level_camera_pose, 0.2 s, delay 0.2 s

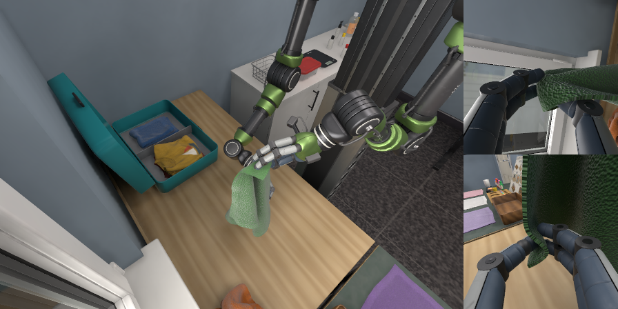R 140 762 419, 16 18 -97, -99 0 -17, 0, tips 0 -6 146, 12 4 147, -12 5 147. L 81 446 348, -94 24 -26, 19 96 20, 0, tips 0 5 145, 12 -4 146, -12 -8 147. Base. Camera 942, 3 77 64, 100 -3 0
R535690355516518403401500483000t500500500i500500500m500500500 L520612337406524474519596520000t500500500i500500500m500500500 B500500500

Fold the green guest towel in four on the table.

Rt500534475i500474484m500473484 Lt500467476i500525485m500528484
